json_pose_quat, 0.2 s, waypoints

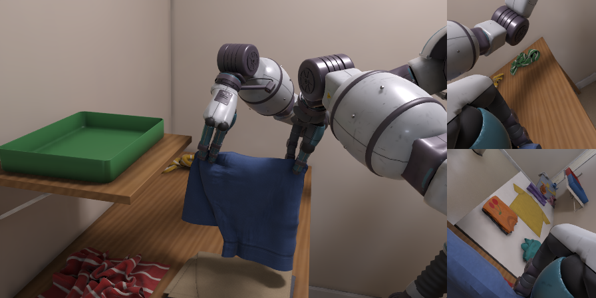R 689 251 339, 25 2 -97, 1 100 2, 3, tips 22 35 153, 29 58 153, 7 60 154. L 480 228 338, 16 3 -99, -20 98 0, 2, tips 20 -37 153, 29 -59 154, 6 -60 154. Base. Camera 468 1104 669, 20 -92 -33, -97 -23 4
{"right": {"position": [0.689, 0.251, 0.339], "rotation": [0.126, 0.006, 0.992, 0.010], "gripper": 0.003, "thumb": [0.022, 0.035, 0.153], "index": [0.029, 0.058, 0.153], "middle": [0.007, 0.060, 0.154]}, "left": {"position": [0.480, 0.228, 0.338], "rotation": [0.080, -0.100, 0.992, 0.006], "gripper": 0.002, "thumb": [0.020, -0.037, 0.153], "index": [0.029, -0.059, 0.154], "middle": [0.006, -0.060, 0.154]}, "base": [0.000, 0.000, 0.000]}

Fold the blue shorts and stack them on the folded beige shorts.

{"right": {"position": [0.688, 0.286, 0.340], "rotation": [0.128, 0.006, 0.992, 0.015], "gripper": 0.000, "thumb": [0.025, 0.070, 0.141], "index": [0.028, 0.038, 0.144], "middle": [0.007, 0.050, 0.148]}, "left": {"position": [0.480, 0.264, 0.338], "rotation": [0.081, -0.102, 0.991, 0.008], "gripper": 0.000, "thumb": [0.026, -0.072, 0.140], "index": [0.028, -0.038, 0.144], "middle": [0.007, -0.049, 0.148]}}
